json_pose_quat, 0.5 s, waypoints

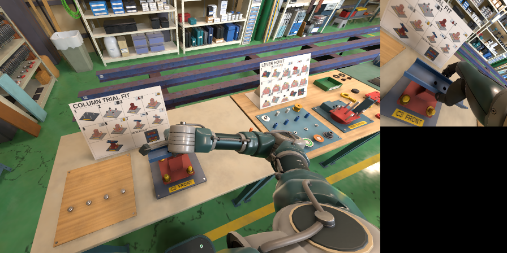R 453 -72 1046, 0 0 -100, 100 0 0, 44, tips 16 18 125, 24 77 126, 7 77 125, -10 43 56, -22 42 51. Base. Head -20 49. Camera 127 -31 1557, 61 -22 -76, -34 -94 0
{"arm": {"position": [0.453, -0.072, 1.046], "rotation": [0.000, 0.706, 0.709, 0.001], "gripper": 0.044, "thumb": [0.016, 0.018, 0.125], "index": [0.024, 0.077, 0.126], "middle": [0.007, 0.077, 0.125], "ring": [-0.010, 0.043, 0.056], "little": [-0.022, 0.042, 0.051]}, "base": [0.000, 0.000, 0.000], "head": [-0.349, 0.859]}

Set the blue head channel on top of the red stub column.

{"arm": {"position": [0.452, -0.072, 1.043], "rotation": [-0.001, 0.705, 0.709, 0.003], "gripper": 0.029, "thumb": [0.019, 0.054, 0.114], "index": [0.022, 0.057, 0.121], "middle": [0.005, 0.057, 0.119], "ring": [-0.010, 0.042, 0.056]}, "base": [0.000, 0.000, 0.001], "head": [-0.341, 0.859]}
